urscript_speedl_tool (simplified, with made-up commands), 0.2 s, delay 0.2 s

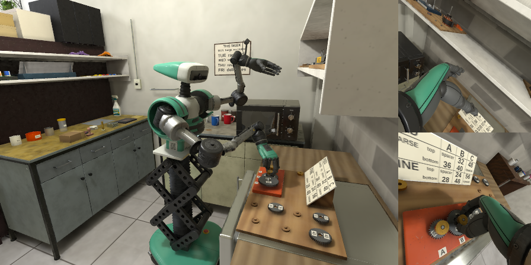R 330 487 956, 0 100 -1, 38 -1 -93, 24, tips 18 27 125, 24 65 125, 6 67 126, -10 43 56, -22 42 51. L 399 11 1233, 45 41 -79, -86 -4 -51, 96, tips 15 12 123, 21 -106 124, 4 -106 125, -13 -107 122, -28 -104 102. Base. Camera 1409, -1 28 96, 100 3 0

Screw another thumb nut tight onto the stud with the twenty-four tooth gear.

right: speedl(in_tool([0.000, 0.000, 0.000, 0.00, 0.00, 0.00]), a=5)
right: rq_move(170)
right: set_thumb([0.000, -0.010, 0.000])
right: set_index([-0.001, 0.011, 0.001])
right: set_middle([0.000, 0.013, 0.000])
right: set_ring([0.000, 0.000, 0.000])
right: set_little([0.000, 0.000, 0.000])
left: speedl(in_tool([0.000, 0.000, 0.000, 0.00, 0.00, 0.00]), a=5)
left: rq_move(0)
left: set_thumb([0.000, 0.000, 0.000])
left: set_index([0.000, 0.000, 0.000])
left: set_middle([0.000, 0.000, 0.000])
left: set_ring([0.000, 0.000, 0.000])
left: set_little([0.000, 0.000, 0.000])
set_base([0.000, 0.000, 0.00])
